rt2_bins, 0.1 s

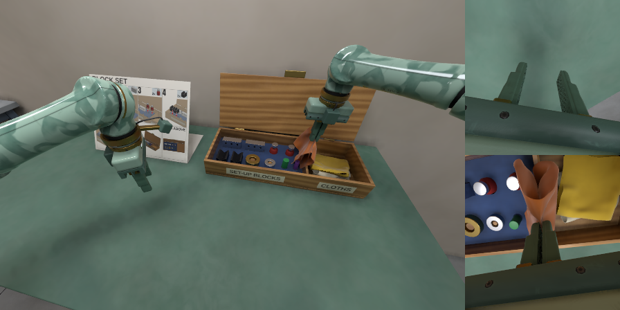R 601 -266 1013, 2 3 -100, -13 -99 -4, 3. L 440 223 998, -1 0 -100, -94 -35 1, 43. Base. Head 0 43. Camera 164 0 1341, 73 0 -68, 0 -100 0

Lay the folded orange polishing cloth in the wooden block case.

0 127 124 124 129 128 130 250 128 128 128 128 128 128 155 128 128 128 128 128
